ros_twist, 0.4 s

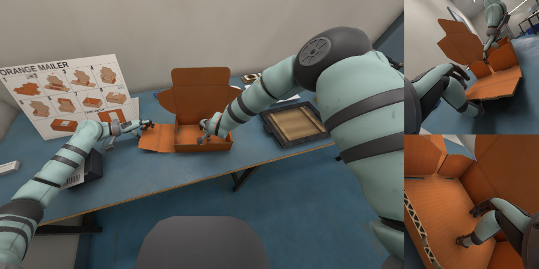R 529 -11 14, 1 0 -100, 92 38 1, 59, tips 12 3 104, 17 75 105, 3 75 105. L 516 235 41, 10 -55 -83, -53 67 -51, 31, tips 13 -9 91, 13 -69 92, 5 -37 62. Base. Head 0 46. Camera 158 1 553, 56 0 -83, 0 -100 0

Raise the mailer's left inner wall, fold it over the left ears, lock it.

right_twist: {linear: {x: 0.000, y: 0.000, z: 0.000}, angular: {x: 0.00, y: 0.00, z: 0.00}}
right_gripper: {position: 0.058}
right_thumb: {thumb_x: 0.000, thumb_y: 0.000, thumb_z: 0.000}
right_index: {index_x: 0.000, index_y: 0.000, index_z: 0.000}
right_middle: {middle_x: 0.000, middle_y: 0.000, middle_z: 0.000}
left_twist: {linear: {x: 0.001, y: -0.068, z: 0.141}, angular: {x: -0.30, y: -0.03, z: 0.00}}
left_gripper: {position: 0.031}
left_thumb: {thumb_x: 0.000, thumb_y: 0.000, thumb_z: 0.000}
left_index: {index_x: 0.000, index_y: 0.000, index_z: 0.000}
left_middle: {middle_x: 0.000, middle_y: 0.000, middle_z: 0.000}
cmd_vel: {linear: {x: 0.000, y: 0.000}, angular: {z: 0.000}}
head: {pan: 0.00, tilt: 0.00}
